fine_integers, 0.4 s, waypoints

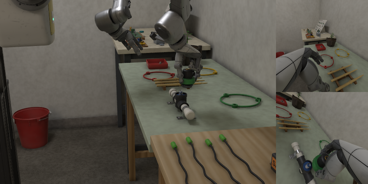R 604 -85 133, 0 -1 -100, 90 43 0, 47, tips 13 19 134, 27 82 135, 7 82 135, -11 47 60. L 498 260 178, 60 -11 -79, -19 -98 0, 74, tips 11 -6 134, 26 -96 135, 7 -96 135, -11 -43 71. Camera 150 -1342 500, 20 93 -30, 98 -21 -2
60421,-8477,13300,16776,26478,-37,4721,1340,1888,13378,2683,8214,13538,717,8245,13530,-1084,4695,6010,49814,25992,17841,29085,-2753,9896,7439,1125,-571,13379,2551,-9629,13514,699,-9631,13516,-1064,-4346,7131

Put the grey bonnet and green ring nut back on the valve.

59035,-6694,12404,16772,26483,-38,3268,2536,7176,10999,2258,5329,12719,613,5342,12342,-1082,4634,6021,49797,26014,17835,29078,-2757,9895,7465,1123,-608,13421,2554,-9567,13566,693,-9606,13517,-1062,-4345,7140
